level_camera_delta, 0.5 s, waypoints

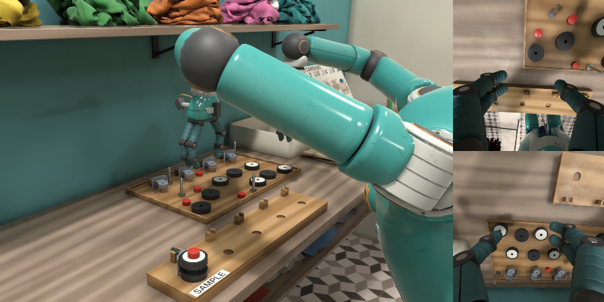R 182 303 1141, 0 100 -4, -51 -3 -86, 73, tips 0 -50 146, 12 40 147, -12 40 147. L -49 307 930, -1 100 0, 61 1 79, 74, tips 0 50 146, 12 -41 147, -12 -41 147. Base. Camera 468, 0 30 95, 100 -1 0

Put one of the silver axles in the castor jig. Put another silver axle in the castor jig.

R470530550498504500460t500520500i500477500m500477500 L488532522501541504460t500481500i500524500m500524500
